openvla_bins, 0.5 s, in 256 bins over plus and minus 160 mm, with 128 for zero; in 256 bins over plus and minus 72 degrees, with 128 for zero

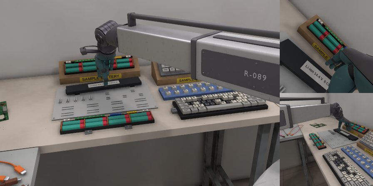R -142 -57 1156, 5 90 44, -30 -40 86, 76, tips 15 2 122, 21 93 122, 4 93 123, -13 94 120, -28 93 103. Base. Camera 494, -4 -89 -44

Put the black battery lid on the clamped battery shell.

124 128 133 128 131 130 207 128 128 128 128 128 128 128 128 128 128 128 128 128 128 128 128 128 128
